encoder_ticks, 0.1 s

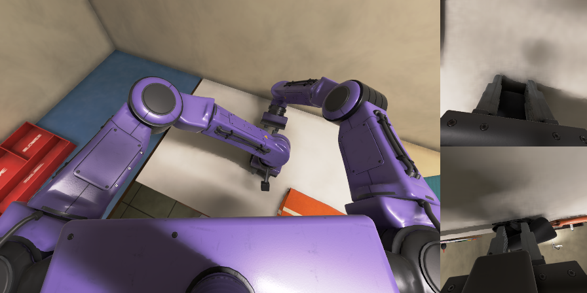R joints 90 11 21 50 33 -115 60, 442 -196 809, -78 28 -57, -33 -94 -1, 25. L joints 95 -20 57 82 -61 -66 91, 322 -160 797, 0 0 -100, 42 91 0, 39. Torso joints 766. Base. Camera 112 -1 1461, 44 -1 -90, -2 -100 0
3068,2175,2289,2621,2422,735,2726,25,3126,1816,2693,2984,1351,1295,3083,39,766,0,0,2048

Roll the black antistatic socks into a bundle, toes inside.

3040,2166,2294,2578,2438,706,2740,25,3126,1816,2693,2985,1351,1296,3083,39,766,0,0,2048
